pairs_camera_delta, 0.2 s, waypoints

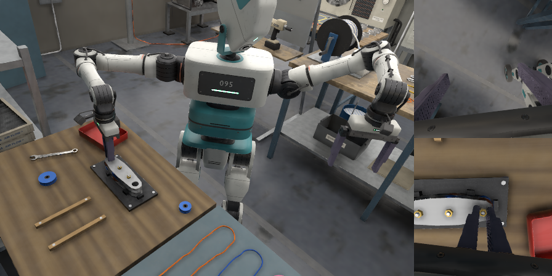R -359 65 1126, -10 79 61, -56 -55 62, 14. L 458 83 954, -9 79 61, -99 -14 3, 128. Base. Camera 845, 9 -79 -61

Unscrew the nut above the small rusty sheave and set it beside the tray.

R: rotation rx=+2.6 ry=-21.6 rz=-16.8 grip=-14 | L: position x=+0 y=+0 z=+0 | base forward=+0 left=+0 turn_left=+0.0
